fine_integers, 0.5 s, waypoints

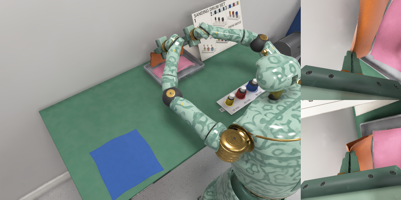R 813 -98 146, 73 1 -68, -68 1 -73, 2. L 816 93 146, 73 -1 -68, -68 0 -73, 2. Base. Camera -27 741 958, 53 -38 -76, -58 -81 0
81339,-9791,14626,-17273,17364,-7415,228,81599,9327,14628,-17327,17432,-7640,230,0,0,0

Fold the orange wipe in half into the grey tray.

79125,-9981,11643,-17239,17235,-7543,0,79422,9293,11724,-17294,17288,-7713,149,1,-26,2
